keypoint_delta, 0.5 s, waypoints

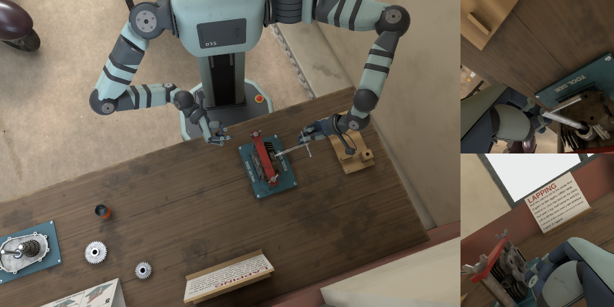R -28 1234 457, 97 17 -16, -16 1 -99, 0, tips 17 37 67, 15 40 104, 5 37 62, -8 34 55. L 201 1199 429, -91 29 -31, -10 -85 -52, 0, tips 13 -43 101, 20 -40 104, 5 -39 104, -9 -36 47. Base. Camera 1335, -2 95 31, 100 2 0

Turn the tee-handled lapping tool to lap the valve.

R502499499499502501500502501t500500500i500499500m500500500r500500500 L506488488508515491492485509t507468474i493521487m498519485r500500500 B500500500
